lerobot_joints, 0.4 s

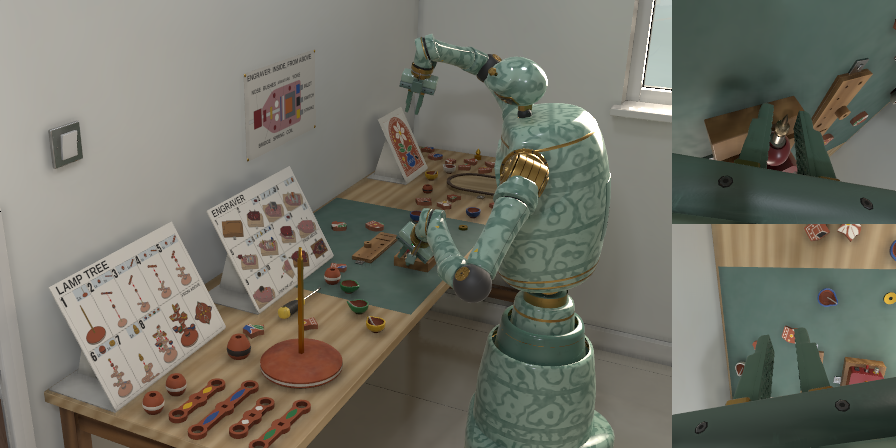R joints 146 60 -102 112 155 -136 11, 453 -331 377, 20 -18 -96, -98 1 -21, 21. L joints 34 49 -53 136 57 -73 -22, 403 95 51, 39 -53 -75, 80 -20 56, 21. Torso joints 246. Base. Camera 116 2371 1079, 20 -91 -38, -98 -21 1
{"right_j1.pos": 145.7, "right_j2.pos": 60.1, "right_j3.pos": -102.3, "right_j4.pos": 111.5, "right_j5.pos": 154.6, "right_j6.pos": -135.6, "right_j7.pos": 10.9, "right_grip.pos": 19, "left_j1.pos": 34.2, "left_j2.pos": 49.0, "left_j3.pos": -52.8, "left_j4.pos": 136.4, "left_j5.pos": 57.4, "left_j6.pos": -73.4, "left_j7.pos": -21.6, "left_grip.pos": 19, "t1.pos": 245.6, "forward.pos": 0.0, "left.pos": 0.0, "turn_left.pos": 0.0}

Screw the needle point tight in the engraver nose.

{"right_j1.pos": 145.7, "right_j2.pos": 60.2, "right_j3.pos": -102.3, "right_j4.pos": 111.5, "right_j5.pos": 154.6, "right_j6.pos": -135.6, "right_j7.pos": 10.8, "right_grip.pos": 19, "left_j1.pos": 58.5, "left_j2.pos": 40.8, "left_j3.pos": -61.9, "left_j4.pos": 117.3, "left_j5.pos": 106.7, "left_j6.pos": -99.3, "left_j7.pos": -8.6, "left_grip.pos": 19, "t1.pos": 245.6, "forward.pos": 0.0, "left.pos": 0.0, "turn_left.pos": 0.0}
